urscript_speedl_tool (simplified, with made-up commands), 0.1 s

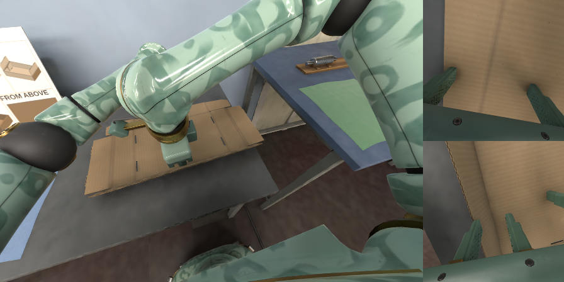R -82 317 185, -6 99 14, -34 -15 93, 37. L -140 384 373, 0 100 0, 31 0 -95, 109. Base. Head -17 54. Camera 399, 0 81 58, 100 0 0

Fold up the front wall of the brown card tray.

right: speedl(in_tool([-0.007, -0.092, -0.001, -0.29, -0.01, -0.01]), a=5)
right: rq_move(169)
left: speedl(in_tool([0.000, 0.000, 0.000, 0.00, 0.00, 0.00]), a=5)
left: rq_move(0)
set_base([0.000, 0.000, 0.00])
set_head([0.00, 0.00])
